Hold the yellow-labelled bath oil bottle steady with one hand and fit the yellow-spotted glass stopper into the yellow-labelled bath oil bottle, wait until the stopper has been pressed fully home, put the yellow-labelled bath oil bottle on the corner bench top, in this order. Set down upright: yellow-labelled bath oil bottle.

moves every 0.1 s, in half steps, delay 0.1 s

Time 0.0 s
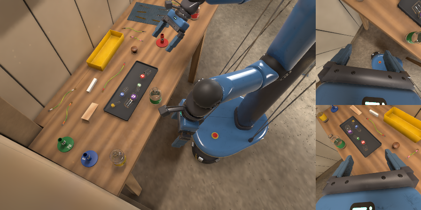C561 R502667415438568460446500584094e612637467 L513669315471595494503507600094e595638358

hold
B499503500
B498510500
B496520500
B494529500
B493537500
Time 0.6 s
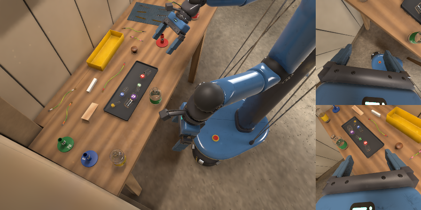C561 R502667410438568460446501584094e613637463 L513669310471595494503508600094e595638354

B492541500
B492543500
B492541500
B493538499
B493532499
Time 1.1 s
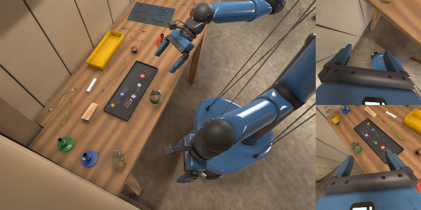C561 R504667385438568461446500584094e615637440 L515670285471595495503507600094e597638331

B495526500
B497517500
hold
hold
hold
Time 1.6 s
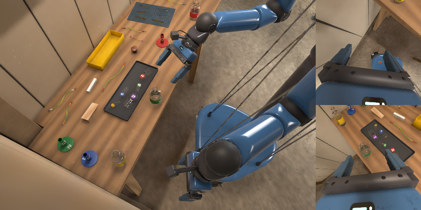C561 R505667375438568461446500584094e616637428 L516670274471595495503506600094e598638319

hold
hold
hold
hold
hold
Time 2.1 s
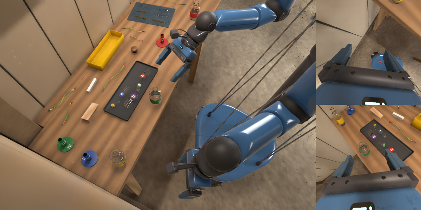C561 R505667376438568461446500584094e616637428 L516670275471595495503507600094e598638319

hold
hold
R480490495503498497465 L485490508502502510500
R458478487505498491500 L468480514504506520500
R439468481509498487500 L454472518507508525500
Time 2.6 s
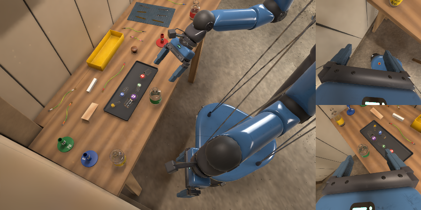C561 R502666376440569461446500584094e613637427 L514668277466594496504506600094e598638319

R428464476511496485500 L443464521509510532500
R422460476511496485500 L439460526509512535500
R422458479511496485500 L442460529509512535500
R425458479512496484500 L443460527508510536500
R425458479512496484500 L443460527508510536500
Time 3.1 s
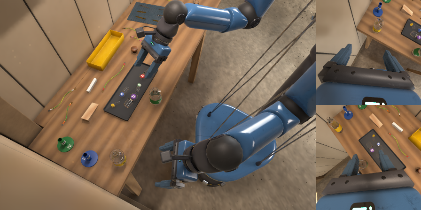C561 R480654369453582467442499582059e578632414 L496657284436577508514501599094e598638319

R427458477511494485500 L445460528509512535500
R424458477511494485500 L445458526509512535500
R424458477511496485500 L445458526509510535500
R428458478511496485500 L448460525509510535500
R442466483508498488500 L459466522507508528500
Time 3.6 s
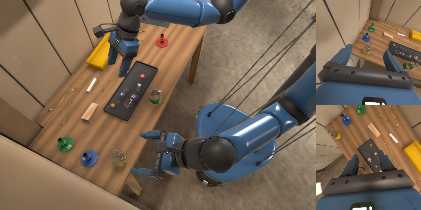C561 R461644363466590474439500579059e555619405 L482647291418554520523500597094e597638318

R460474488505498494500 L473476516504506520500
R481486494503498497500 L486486509503504511500
R496494499 L497494503
hold
hold
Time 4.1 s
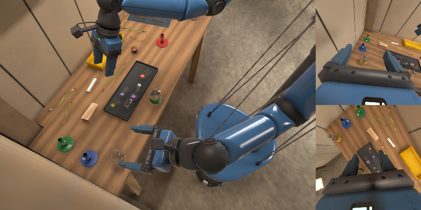C561 R453639360471593477437500578059e542606401 L477642294413542525527500596094e595638317

hold
R500508500e500508500 L500508500e501506501
R500520500e500520500 L500518500e501518501
R500530500e500532500 L500530500e500532500
R500540500e500540500 L500540500e501540501
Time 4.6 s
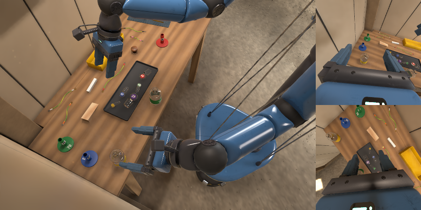C561 R453643360471593476438500578059e543608401 L477645294413542525527500596094e595639317

R500550500e503544500 L500550500e503542503
R500548500e503544500 L500550500e503540503
R500542500e500540500 L500542500e501540501
R500538500e500540500 L500536500e501540501
R501538501e500540500 L501538499e501540501
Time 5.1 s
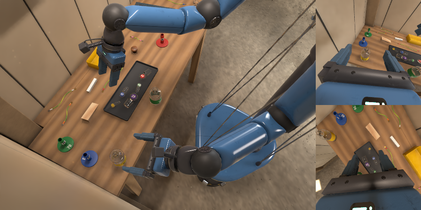C561 R453656360471593476438500578059e543620401 L477658294413542525527500596094e596651317

R501538501e500540500 L501538499e501540501
R500538500e500540500 L500538500e501540501
R500538500e500540500 L500536500e500540500
R500538500e500540500 L500538500e500540500
R500538500e500540500 L500538500e501540501
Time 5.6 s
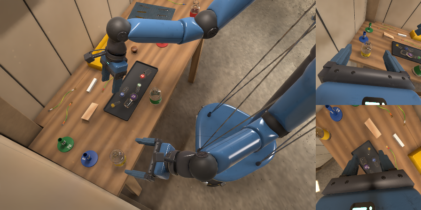C561 R453667361471593476438500578059e543631401 L477669294413542525527500596094e596662317

R500536500e500540500 L500538500e501540501
R501536499e500540500 L500538500e501540501
R501532499e499538499 L500532500e500540500
R500522500e499530499 L500520500e499534499
hold
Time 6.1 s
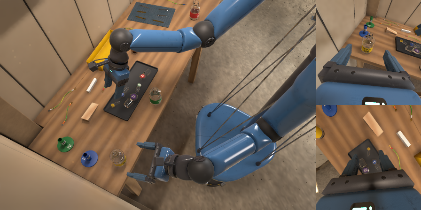C561 R453677360471593476438500578059e543642401 L477679294413542525527500596094e595673317

hold
hold
L501502501
hold
R500502500500500500460
R497510495500500500460 L492506503
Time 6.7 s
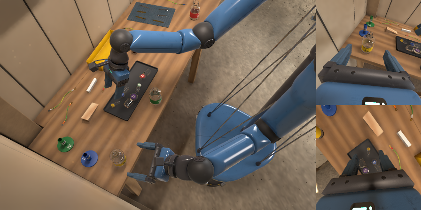C561 R453677360471593476438500578059e542644401 L477680294413542525527500596094e595675317

R491520489500500500460 L482512505
R486526485500500500460 L476516506
R485530481500500500470 L474516509499500501500
R485530481 L472516507
R488532484 L472518507
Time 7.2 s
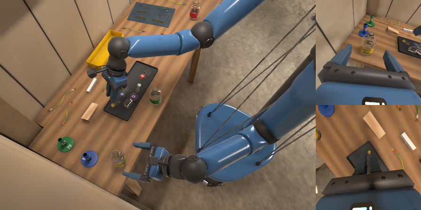C561 R450683357471593476438500578007e541641399 L472683295413542525527500596094e593675316

R489534488 L472516510
R491534492 L472514510500500500486
R496530496 L471514509
R500524500 L471514509500498500478
R501518501 L471514509
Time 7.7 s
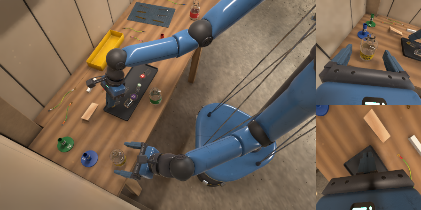C561 R447692354471593477438500578003e539638397 L464688297413542525527500596084e587675314

R500514500 L474514509500500500500
R500510500 L478510507
R501506499 L486506504
R510506498
R518504498 L497500500
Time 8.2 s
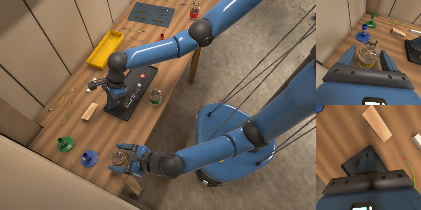C561 R448695354470593476438500578003e540639398 L457691299413542524527500596072e583674313

R522506496
R524504494
R518498498
R508492500501500499538
R503484505
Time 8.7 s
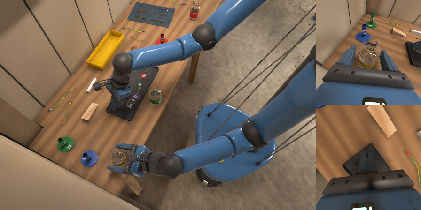C561 R452695353471593477438500578003e543643398 L456691299413542524527500596072e582674313

R503480511
R505484515
R505488515
hold
hold
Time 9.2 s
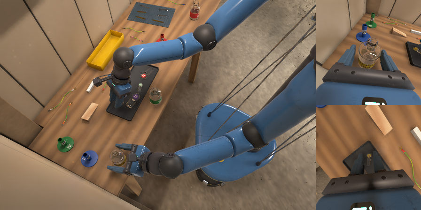C561 R453691356471593477438500578035e544645399 L456691299413542524527500596072e582674313

hold
hold
hold
R500506497500498500484
R498512496
